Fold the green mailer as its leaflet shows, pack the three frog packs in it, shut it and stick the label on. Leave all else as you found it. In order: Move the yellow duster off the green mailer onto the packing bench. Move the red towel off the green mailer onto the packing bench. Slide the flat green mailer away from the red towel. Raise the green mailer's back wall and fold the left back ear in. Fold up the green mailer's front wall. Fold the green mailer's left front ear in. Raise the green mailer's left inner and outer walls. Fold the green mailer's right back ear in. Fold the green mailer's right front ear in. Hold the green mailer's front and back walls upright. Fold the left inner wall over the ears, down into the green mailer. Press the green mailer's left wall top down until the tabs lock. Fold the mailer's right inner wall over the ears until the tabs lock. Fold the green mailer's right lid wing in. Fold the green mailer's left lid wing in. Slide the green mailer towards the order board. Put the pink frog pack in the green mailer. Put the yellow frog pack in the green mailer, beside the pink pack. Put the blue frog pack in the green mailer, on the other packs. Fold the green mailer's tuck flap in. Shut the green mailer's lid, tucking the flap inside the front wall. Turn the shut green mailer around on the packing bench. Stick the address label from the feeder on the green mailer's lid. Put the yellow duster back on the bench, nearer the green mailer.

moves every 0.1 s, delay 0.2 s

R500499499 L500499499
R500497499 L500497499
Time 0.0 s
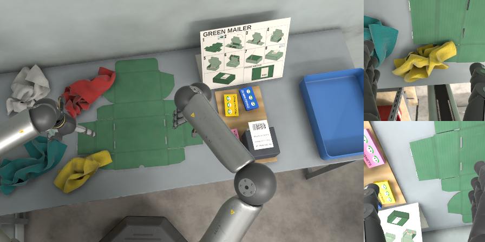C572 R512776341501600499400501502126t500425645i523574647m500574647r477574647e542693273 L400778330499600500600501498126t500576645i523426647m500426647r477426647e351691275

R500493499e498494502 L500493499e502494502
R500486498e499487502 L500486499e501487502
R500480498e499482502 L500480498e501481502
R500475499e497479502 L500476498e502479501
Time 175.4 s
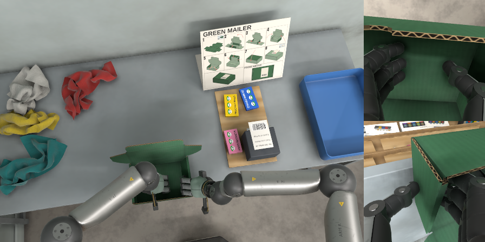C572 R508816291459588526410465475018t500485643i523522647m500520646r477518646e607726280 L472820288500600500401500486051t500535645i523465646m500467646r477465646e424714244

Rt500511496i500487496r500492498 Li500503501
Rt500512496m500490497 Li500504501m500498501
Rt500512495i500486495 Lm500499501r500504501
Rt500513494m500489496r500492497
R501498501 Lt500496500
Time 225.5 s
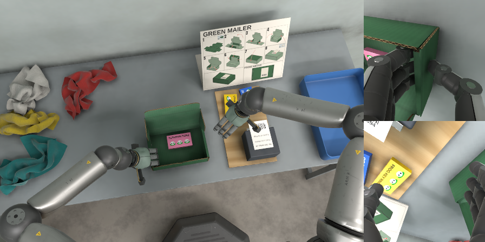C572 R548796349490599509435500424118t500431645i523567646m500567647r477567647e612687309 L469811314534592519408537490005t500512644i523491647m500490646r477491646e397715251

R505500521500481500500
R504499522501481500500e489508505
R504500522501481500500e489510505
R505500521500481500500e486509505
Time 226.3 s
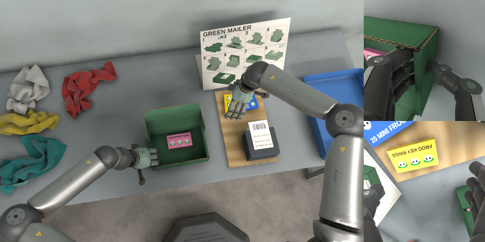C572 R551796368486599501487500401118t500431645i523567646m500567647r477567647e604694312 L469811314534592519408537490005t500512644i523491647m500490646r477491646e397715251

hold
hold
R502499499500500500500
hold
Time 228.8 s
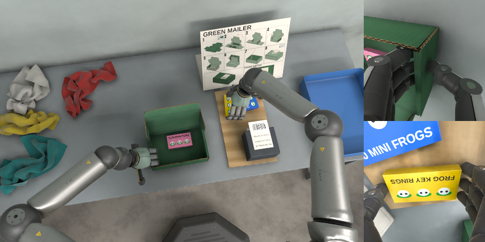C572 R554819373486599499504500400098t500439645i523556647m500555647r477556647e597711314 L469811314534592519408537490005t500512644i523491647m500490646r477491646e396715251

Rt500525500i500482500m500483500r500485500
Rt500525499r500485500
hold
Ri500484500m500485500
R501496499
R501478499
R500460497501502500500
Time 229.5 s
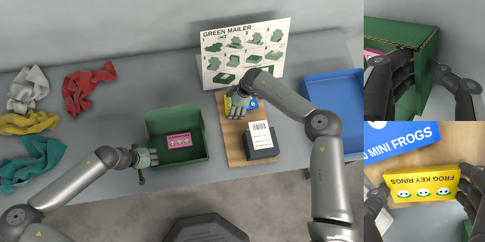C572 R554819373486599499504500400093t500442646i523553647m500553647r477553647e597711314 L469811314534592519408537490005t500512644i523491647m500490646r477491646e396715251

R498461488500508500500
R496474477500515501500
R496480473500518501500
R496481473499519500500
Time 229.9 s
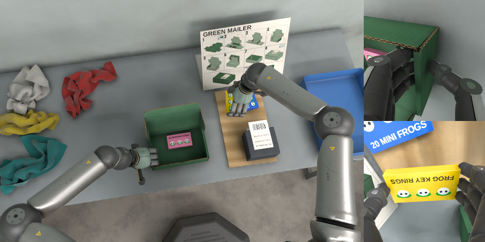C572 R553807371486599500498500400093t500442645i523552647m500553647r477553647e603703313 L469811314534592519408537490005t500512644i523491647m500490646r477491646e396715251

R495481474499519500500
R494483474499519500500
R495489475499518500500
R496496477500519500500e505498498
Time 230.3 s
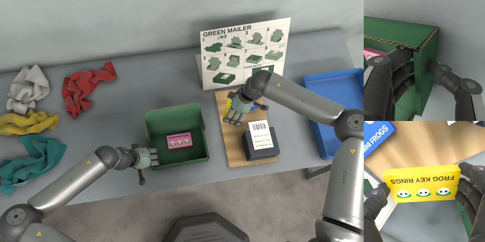C572 R551798360486599505470500405093t500442645i523552647m500553647r477553647e613700310 L469811314534592519408537490005t500512644i523491647m500490646r477491646e396715251

R497500479500519500500e503501499
R496499479499518500500e504502499
R496499478499518500500
R496499479500519500500
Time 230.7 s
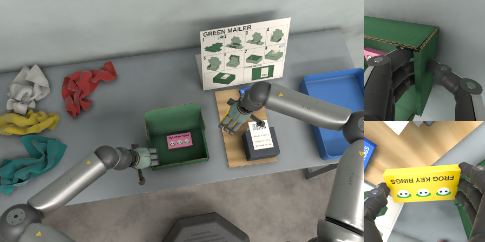C572 R549796350489599508445501417093t500442645i523552647m500553647r477553647e618699309 L469811314534592519408537490005t500512644i523491647m500490646r477491646e397715251

R496499479500519500500
R496499478499519500500
R496499478499519500500
R496499479500518500500
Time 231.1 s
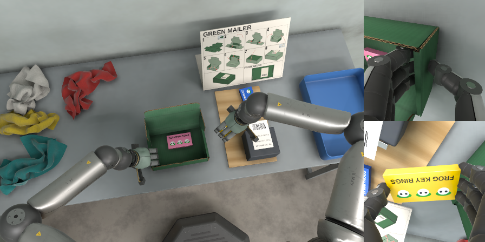C572 R547796341491599511424500435093t500442645i523552647m500553647r477553647e619700309 L469811314534592519408537490005t500512644i523491647m500490646r477491646e396715251

R495499479500518500500
R496500479500519500500e490495503
R496500479500519500500e488488503
R493499479500518500500e485484503
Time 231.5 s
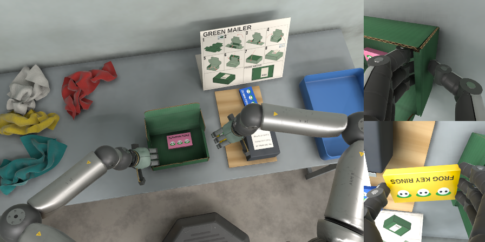C572 R545796332495599513409500459093t500442645i523552647m500553647r477553647e617702309 L469811314534592519408537490005t500512644i523491647m500490646r477491646e396715251

R480500484499511500500e472486506
R467500489e462492508
R460500492
R459501492
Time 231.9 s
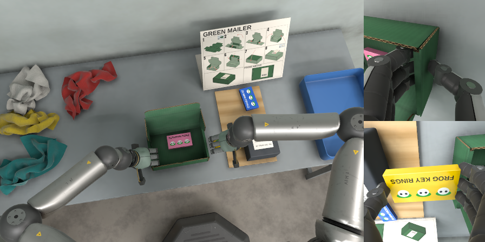C572 R543796325498599514402500482093t500442645i523552647m500553647r477553647e609696311 L469811314534592519408537490005t500512644i523491647m500490646r477491646e396715251

R459501492
R460501491501500501500
R460501491
R461502493e460502498
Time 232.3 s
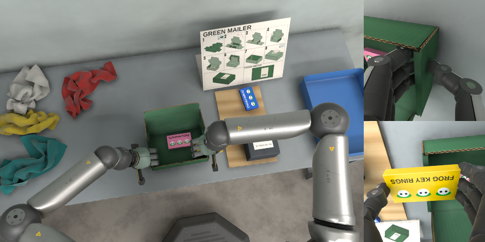C572 R523797321498599513402501483093t500442645i523552647m500553647r477553647e592696314 L469811314534592519408537490005t500512644i523491647m500490646r477491646e396715251

R461513496
R464524500
R479530500
R494529500
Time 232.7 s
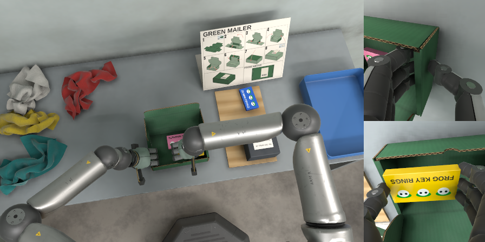C572 R505799319498599514402500483093t500442645i523552647m500553647r477553647e574699313 L469811314534592519408537490005t500512644i523491647m500490646r477491646e397715251

R502528499
R503527499
R502523499500500500500
R501517499
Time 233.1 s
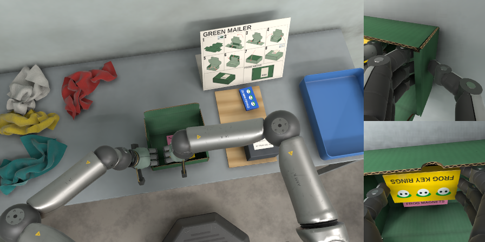C572 R499812319498599514402500483093t500442645i523552647m500553647r477553647e567708312 L469811314534592519408537490005t500512644i523491647m500490646r477491646e397715251

R501508499t500524500i500485500m500486500r500487500
hold
R501500499
hold
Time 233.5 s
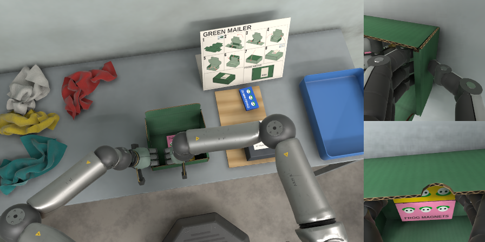C572 R500820319498599514402500483093t500442645i523552647m500552647r477552647e566713312 L469811314534592519408537490005t500512644i523491647m500490646r477490646e397715251

Rt500518500i500489500m500490500r500491500
Rt500506501i500497500m500497500r500497500
Rt500500501i500501500m500501500r500501500
Rt500500501
Ri500501500m500501500r500501500
Rt500501500i500501500m500501500r500501500
Rt500498499i500503500m500503500r500503500
Rt500495499i500508500m500507500r500507500
Ri500510500
Rt500498500i500509500
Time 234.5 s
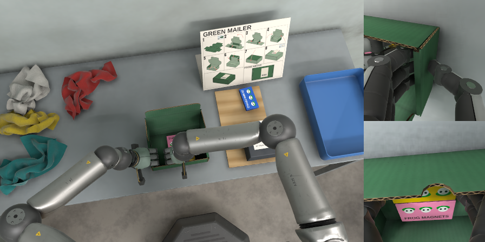C572 R500820319498599514402500483099t500439645i523554646m500555647r477555647e566713312 L469811314534592519408537490005t500512644i523491647m500490646r477490646e397715251

Rt500501500i500506500m500502500
Lr500520489
Ri500501500
Ri500499500
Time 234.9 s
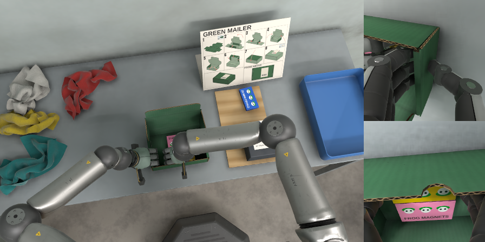C572 R500820319498599514402500483108t500436645i523566647m500561647r477561647e566713312 L469811314534592519408537490005t500512644i523491647m500490646r477490646e397715251

Ri500497500
Ri500497500
Ri500497500
R501497499
R501483499
R501468499i500499500
R501462499
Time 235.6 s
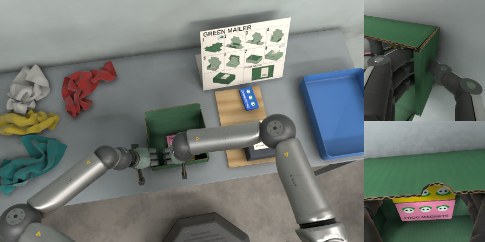C572 R500819319498599514402500483108t500436645i523562647m500562647r477561647e566713312 L469811314534592519408537490005t500512644i523491647m500490646r477490646e397715251

R504462500
R518465499
R532469498t500498500i500502500m500502500r500503500e529469502
R541481501e536475502
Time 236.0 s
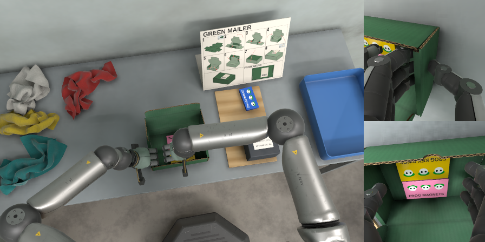C572 R501803319498599514402500482108t500436645i523562647m500562647r477561647e569705313 L469811314534592519408537490005t500512644i523491647m500490646r477491646e397715251

R542491504e538488502
R542498506e539496501
R542499507e538496499
R542498507
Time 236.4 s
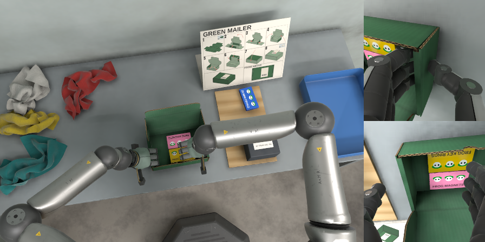C572 R515797320497599514402500483112t500434645i523563647m500564647r477564647e584695314 L469811314534592519408537490005t500512644i523491647m500490646r477491646e397715251

R542497507
R542498506
R539498507500499500500t500499501i500501500m500501500r500501500
R529498513500492500500t500497501i500503500m500503500r500503500
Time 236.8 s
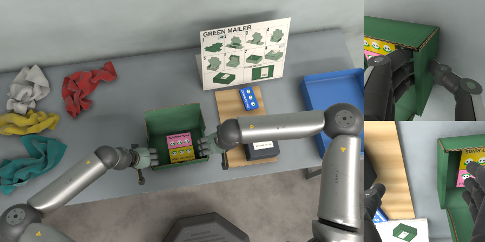C572 R533796323498599514402500483112t500434645i523564647m500564647r477564647e602694312 L469811314534592519408537490005t500512644i523491647m500490646r477491646e397715251

R518499518501485500500i500503500m500503500e517497494
R512500521501483500500
R511499522500482500500
R511499521500481500500
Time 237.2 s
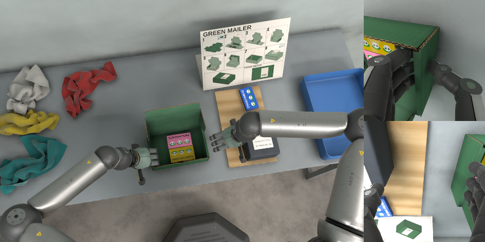C572 R546796329496599514404500471117t500432645i523566647m500566647r477567647e615693309 L469811314534592519408537489005t500512644i523491647m500490646r477491646e397715251

R512499521500481500500
R512500521501482500500
R511499521501482500500
R511499521501482500500
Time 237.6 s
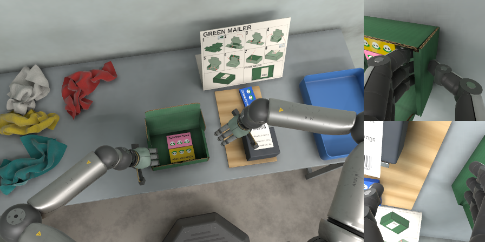C572 R551796340492599511418499443118t500431645i523567647m500567647r477567647e619693307 L469811314534592519408537490005t500512644i523491647m500490646r477491646e397715251

R511499521500482500500
R512499521500481500500e496497501
R511499521501481500500e493496502
R511499520501482500500
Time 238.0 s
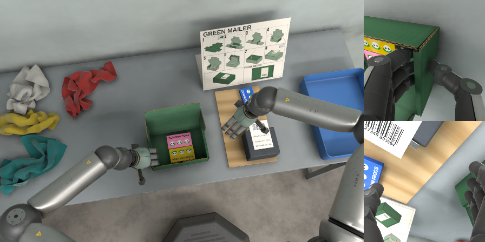C572 R556796349489599508436499423119t500431645i523567647m500567647r477567647e621693307 L469811314534592519408537490005t500512644i523491647m500490646r477491646e397715251

R511500520501482500500
R512499521501482500500
R512499521500482500500
R511499521500482500500e488508506
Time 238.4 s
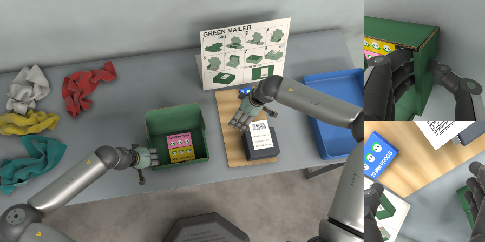C572 R560796357487599506457500410119t500431645i523567647m500567647r477567647e619691307 L469811314534592519408537490005t500512644i523491647m500490646r477491646e397715251

R511500521501481499500e486511507
R511500520501481500500e484509507
R511499520500482500500e482509507
R511500520500482500500e478512508
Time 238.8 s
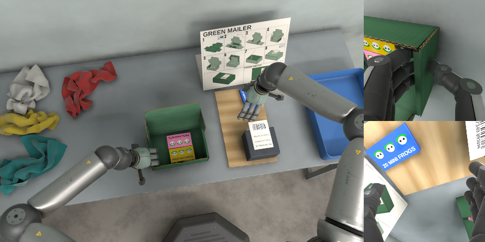C572 R565796368486599502487500401119t500431645i523567647m500567647r477567647e615693309 L469811314534592519408537490005t500512644i523491647m500490646r477491646e397715251

R511500521501482500500e475512508
R511500521501482499500e471514509
R510499519501483500500e467516507
R505499510500489500500
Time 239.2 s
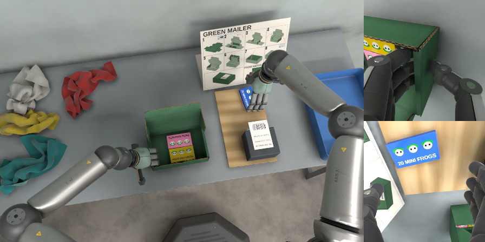C572 R570796378486599498515500401119t500431645i523567647m500567647r477567647e607697312 L469811314534592519408537489005t500512644i523491647m500490646r477491646e396715251

R502499502
hold
hold
hold
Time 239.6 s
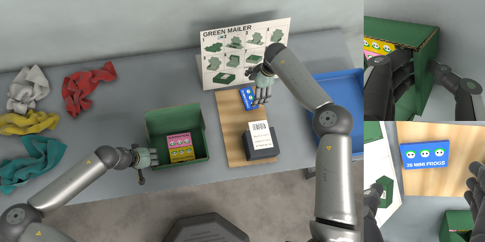C572 R571796382486599495528499404119t500431645i523567647m500567647r477567647e599701314 L469811314534592519408537490005t500512644i523491647m500490646r477491646e397715251

hold
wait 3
R502515497
R504531496
R505538496e495530502
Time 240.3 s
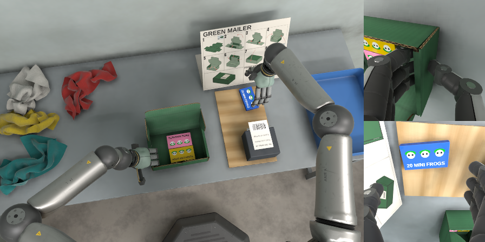C572 R572796382487599496527500404119t500431645i523567647m500567647r477567647e599701314 L469811314534592519408537490005t500512644i523491647m500490646r477491646e397715251

R505537497e493530501
R503533497e490527500
R501525498e488522500
R501515497501500500500e492516500
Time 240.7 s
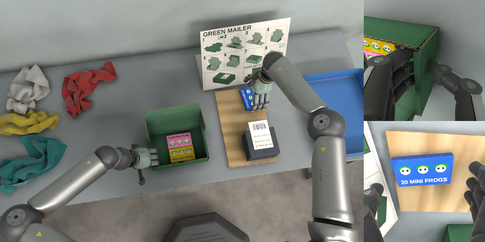C572 R573811381487599495527499404119t500431645i523567647m500567647r477567647e598711314 L469811314534592519408537489005t500512644i523491647m500490646r477491646e396715251

R500504498e495507500
hold
Rt500502500i500498500m500498500r500499500
Rt500505500i500495500m500495500r500495500
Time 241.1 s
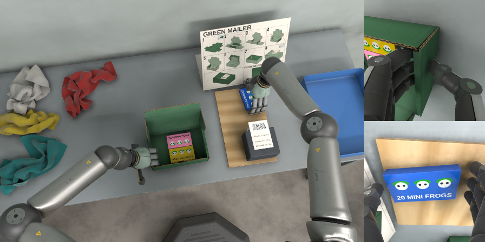C572 R573819381486599496527500404118t500431645i523567647m500567647r477567647e596717314 L469811314534592519408537490005t500512644i523491647m500490646r477491646e397715251

Rt500508500i500492500m500492500r500492500
Rt500510500i500490500m500490500r500490500
Rt500509500i500489500m500490500r500490500
Rt500507499i500495500m500495500r500491500
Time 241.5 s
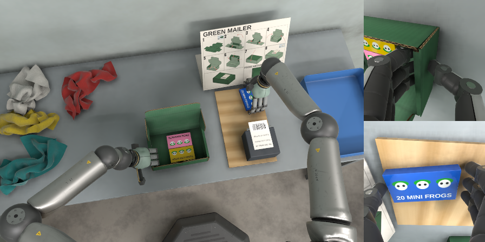C572 R573819381486599496527500404106t500437646i523560647m500560647r477561647e596717314 L469811314534592519408537490005t500512644i523491647m500490646r477491646e397715251

Rt500497500i500499500m500501500r500501500
Rt500505502i500496501m500496501r500498501
Rt500516502i500491501m500490501r500493501
Rt500525501i500487501m500487501r500487501
hold
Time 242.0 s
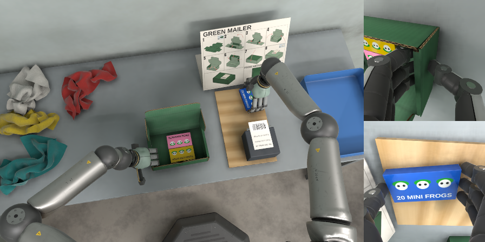C572 R573819381486599496527500404099t500439646i523555647m500555647r477556647e596716314 L469811314534592519408537490005t500512644i523491647m500490646r477491646e397715251

Rt500526499i500484500m500484500r500484500
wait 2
Ri500485500r500485500
R501496498
R501478498
R500460497500502500500
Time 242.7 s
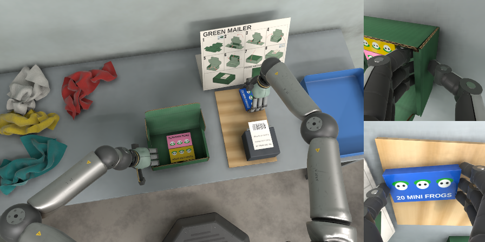C572 R573819381487599496527500404094t500441645i523553647m500553647r477553647e596717314 L469811314534592519408537490005t500512644i523491647m500490646r477491646e397715251

R496463489500507500500
R491477479500513500500
R489485475500516500500
R489485476500517501500
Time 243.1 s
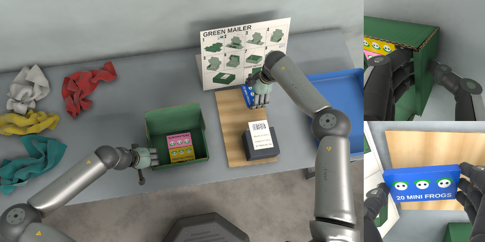C572 R572807380486599497523500403094t500441645i523553647m500553647r477553647e603708313 L469811314534592519408537490005t500512644i523491647m500490646r477491646e397715251

R488485476499517501500
R488486476499516500500
R488486476499516500500
R488486476500517500500
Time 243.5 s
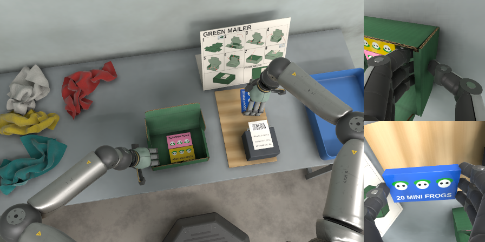C572 R567800370486599501498500400094t500441645i523553647m500553647r477553647e616704310 L469811314534592519408537489005t500512644i523491647m500490646r477491646e397715251

R490491478500517500500
R491497480499517501500
R491500480499517501500
R490499480499517500500e503500499
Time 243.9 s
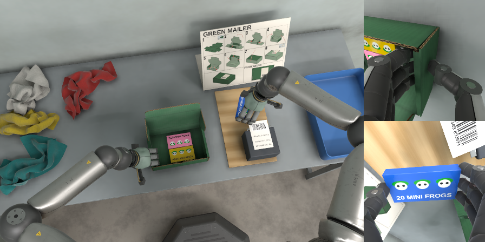C572 R562795360487599505473501404094t500441645i523553647m500553647r477553647e623703307 L469811314534592519408537490005t500512644i523491647m500490646r477491646e397715251

R490499480499517500500
R490499480500517500500
R490499480500516500500
R490499480500517500500
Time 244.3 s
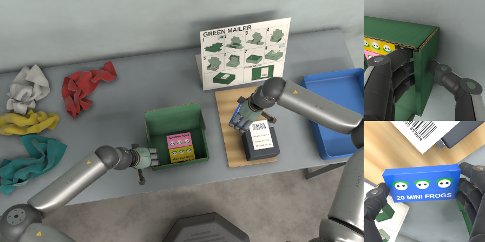C572 R558796352488599507449500414094t500441645i523553647m500553647r477553647e625704306 L469811314534592519408537490005t500512644i523491647m500490646r477491646e396715251

R491499481499517500500
R490499480499517500500
R490499480500517500500e494495503
R490499480500517500500e490492504
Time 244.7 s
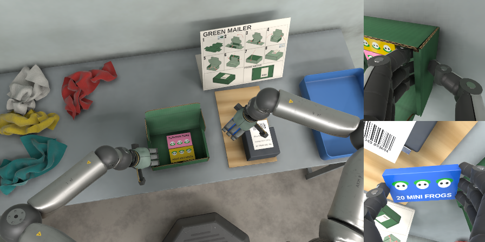C572 R554796344490599510429500429094t500441645i523553647m500553647r477553647e625706306 L469811314534592519408537490005t500512644i523491647m500490646r477491646e397715251

R490499480500517500500e491492504
R490500480500517500500e487493505
R490499481500517500500e485490505
R490498481500517500500e484487505
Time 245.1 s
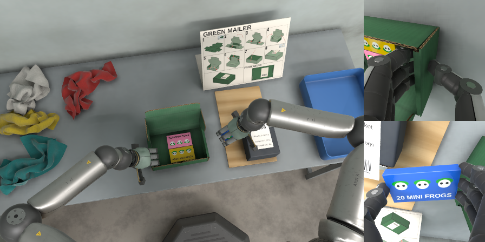C572 R549795336493599512413500450094t500441645i523553647m500553647r477553647e622703308 L469811314534592519408537490005t500512644i523491647m500490646r477491646e397715251

R490499480499517500500e485487504
R488499481499516501500e481494505
R478500485500510500500e473495507
R466500490500503500500e459489508
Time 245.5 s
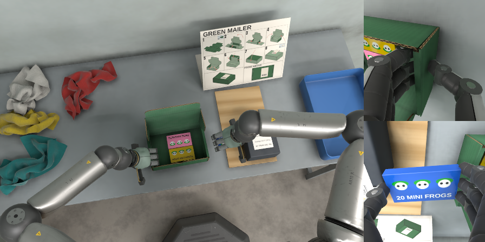C572 R545795328497599514403500474094t500441645i523553647m500553647r477553647e615698310 L469811314534592519408537490005t500512644i523491647m500490646r477491646e397715251

R460501491e457494508
R458500492e456498506
R459501492
R460501492
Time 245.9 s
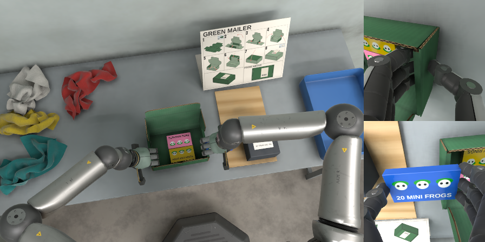C572 R532796323498599514402500483094t500441645i523553647m500553647r477553647e600695313 L469811314534592519408537490005t500512644i523491647m500490646r477491646e397715251

R460501491
R462502492
R468506499
R476511506
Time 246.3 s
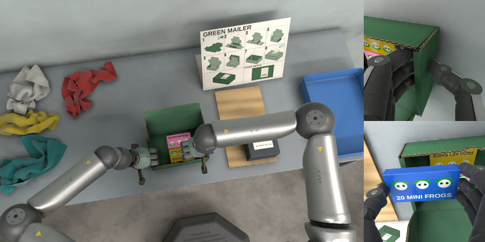C572 R514797320498599513402501483094t500441645i523553647m500553647r477553647e582696314 L469811314534592519408537490005t500512644i523491647m500490646r477491646e397715251

R481515509
R483516510
R488525511e482516497
R495534513e489524499
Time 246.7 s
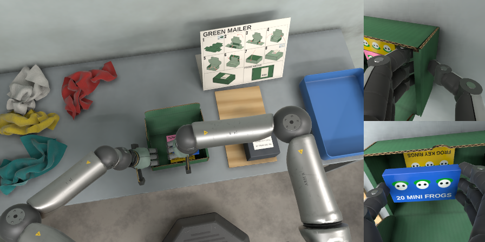C572 R502801321498599514402501483094t500441645i523553647m500553647r477553647e570701313 L469811314534592519408537490005t500512644i523491647m500490646r477491646e397715251

R500530508e495525500
R502519502
R501508499
hold
